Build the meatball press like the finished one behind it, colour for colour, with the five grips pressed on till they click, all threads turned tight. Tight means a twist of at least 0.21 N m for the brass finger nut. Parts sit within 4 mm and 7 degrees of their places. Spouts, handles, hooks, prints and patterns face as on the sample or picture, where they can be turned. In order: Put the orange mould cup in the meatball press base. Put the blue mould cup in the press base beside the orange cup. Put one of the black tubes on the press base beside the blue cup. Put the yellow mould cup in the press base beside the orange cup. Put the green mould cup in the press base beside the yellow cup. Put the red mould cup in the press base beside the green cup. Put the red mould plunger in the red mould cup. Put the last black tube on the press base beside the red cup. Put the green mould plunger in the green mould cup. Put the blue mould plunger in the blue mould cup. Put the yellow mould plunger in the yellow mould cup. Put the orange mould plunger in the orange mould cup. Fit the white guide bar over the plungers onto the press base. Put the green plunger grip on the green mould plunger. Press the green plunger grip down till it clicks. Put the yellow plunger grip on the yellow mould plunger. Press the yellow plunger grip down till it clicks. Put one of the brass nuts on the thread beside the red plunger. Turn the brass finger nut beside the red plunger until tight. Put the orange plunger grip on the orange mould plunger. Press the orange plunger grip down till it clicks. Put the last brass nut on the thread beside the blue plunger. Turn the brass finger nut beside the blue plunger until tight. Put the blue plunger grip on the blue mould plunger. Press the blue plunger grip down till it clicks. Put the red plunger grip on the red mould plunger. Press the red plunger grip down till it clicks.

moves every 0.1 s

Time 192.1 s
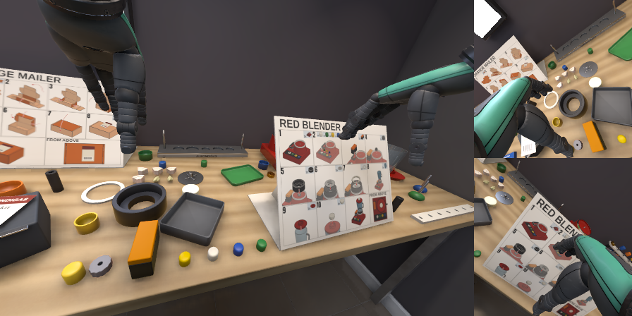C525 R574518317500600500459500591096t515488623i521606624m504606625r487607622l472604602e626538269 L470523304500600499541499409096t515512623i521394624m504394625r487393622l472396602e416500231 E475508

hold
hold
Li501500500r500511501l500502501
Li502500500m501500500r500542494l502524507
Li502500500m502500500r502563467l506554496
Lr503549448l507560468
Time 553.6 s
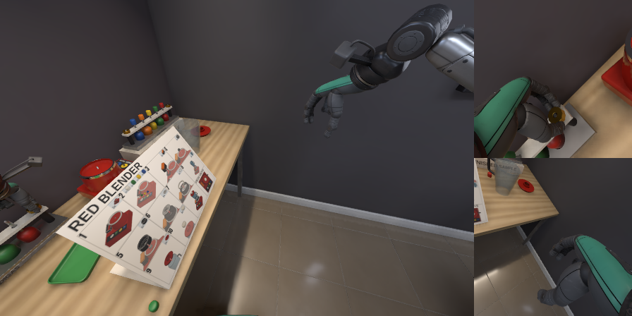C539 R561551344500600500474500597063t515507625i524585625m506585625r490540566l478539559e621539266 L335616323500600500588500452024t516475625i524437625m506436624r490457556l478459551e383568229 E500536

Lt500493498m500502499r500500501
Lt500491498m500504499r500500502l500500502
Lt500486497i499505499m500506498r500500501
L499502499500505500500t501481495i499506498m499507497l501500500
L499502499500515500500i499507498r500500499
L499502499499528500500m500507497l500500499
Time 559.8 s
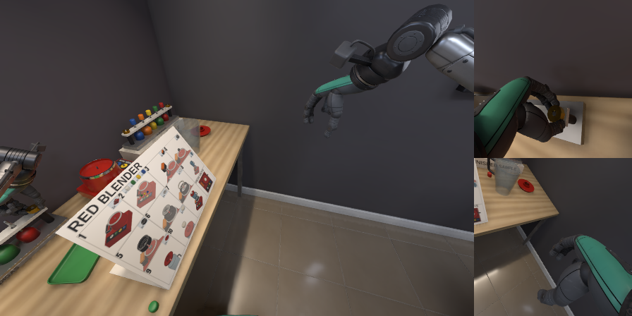C539 R561551344500600500474500597063t515507625i524585625m506585625r490540566l478539559e622539266 L336617322500600500595500530023t517473624i524435625m506435624r491460560l479460554e392575252 E500536

L498500498500537501500t498484496r500499498l500499498
L498500498500537500500t498483495i499506499m499505498l500499498
L498499498500537500500t498482495r499499498l500499498
L498499498500538500500
L498500498500543501500t497483495r500499498l500499499
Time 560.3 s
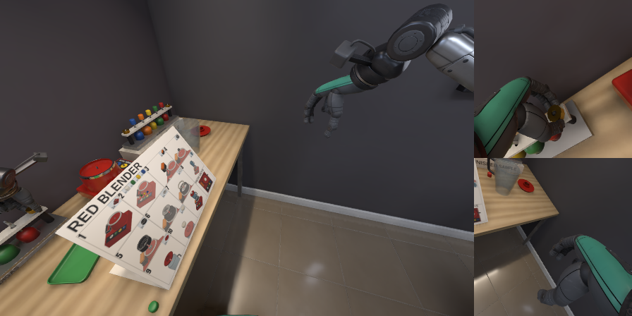C539 R561551344500600500474500597063t515507625i524585625m506585625r490540566l478539559e622539266 L336617322500600499594499467022t517472624i524435625m506435624r490459557l478459552e386573234 E500536

L498500498500548500500
L498499498501551500500
L498499499501552500500t496484495i499510497r499499499
L500500500501552500500i500513496m501502500
L503500502501552500500t502486496i500513497m500502500
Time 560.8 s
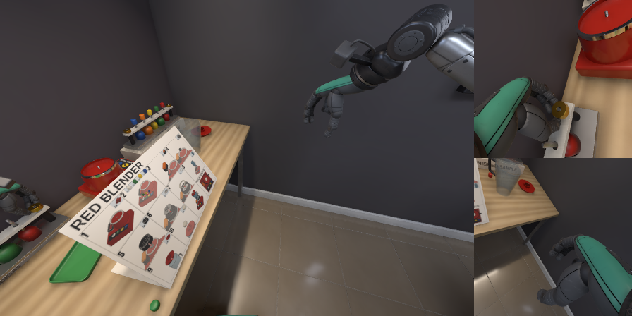C539 R561551344500600500474500597063t515507625i524585625m506585625r490540566l478539559e623539266 L335617322500600499537499407015t512464622i522430626m506439623r490458556l478458551e384569226 E500536

L506500503501547500500m500501500
L507500502501541499500i501512497
L508500500500533499500t502510503i502503500m501495503r500500502l501501501
L507500499499528499500t501514504i502503500m501496503r501502507l501502506
L507501499499521499500t500513504
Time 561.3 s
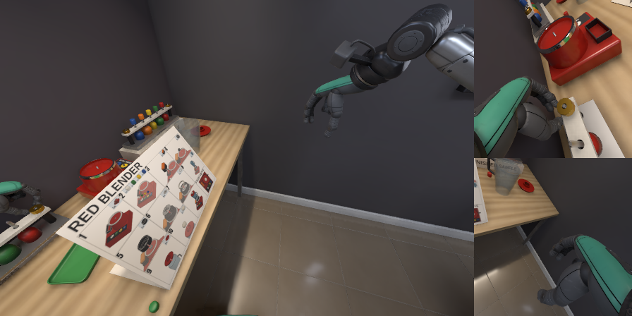C539 R561551344500600500474500597063t515507625i524585625m506585625r490540566l478539559e622539266 L334617322499600501479500402020t515470624i521434626m507436625r490459561l479460555e383566237 E500536

L506502499499516499500t500505501i503501500m500498500
L506501498499510499500t500506500i503495500m500493500r500500502l500500502
L506501498499504499500t500507500i504492500m500492500r500500502l500500502
L506499498499498499500i505491500
L506498499500494499500t500503500i505492500r500500502
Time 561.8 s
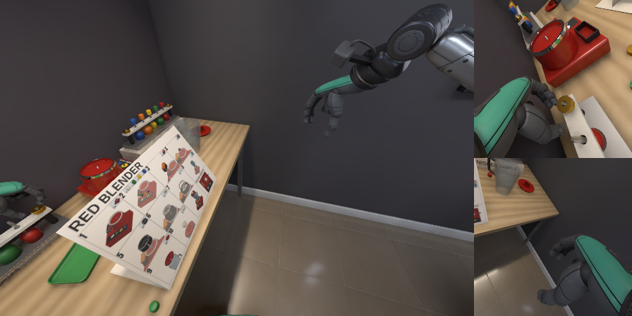C539 R561551344500600500474500597063t515507625i524585625m506585625r490540566l478539559e622539266 L335617322499600500472500404035t515479625i523430625m507428626r491459565l479460559e384565241 E500536

L505497499500488499500i505492500l500501501
L502497499500481499500i500498500
L500498499499474499500i498502501
L500500500500468500500
L500501500500460500500i498502500e503510475
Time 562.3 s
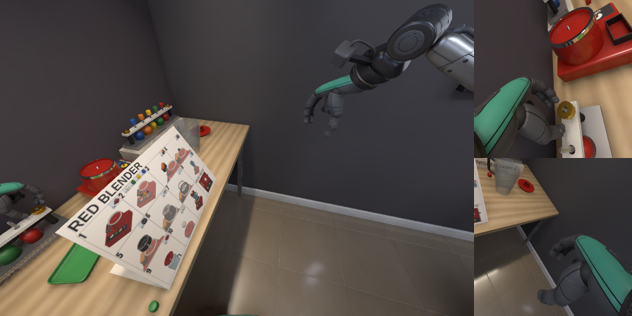C539 R561551344500600500474500597063t515507625i524585625m506585625r490540566l478539559e622539266 L335617322500600500512500401037t515479625i525426626m507428626r491459566l478461560e383567230 E500536

L500500500500453500500e509521484
L500499500500448499500
L500499500500446500500
L500499501500447500500
L500500501500448500500
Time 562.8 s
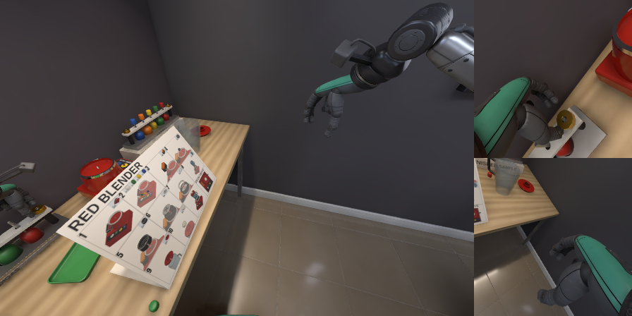C539 R561551344500600500474500597063t515507625i524585625m506585625r490540566l478539559e622539266 L335617322500600500584500446038t510481624i523427625m507428626r491459566l478461560e386573227 E500536

L501500502500451500500t505498500
L502499503500455500500t508497500
L502499504499459500500t512496500
L501500505499461499500t516494500
L500499506500461499500t519491500
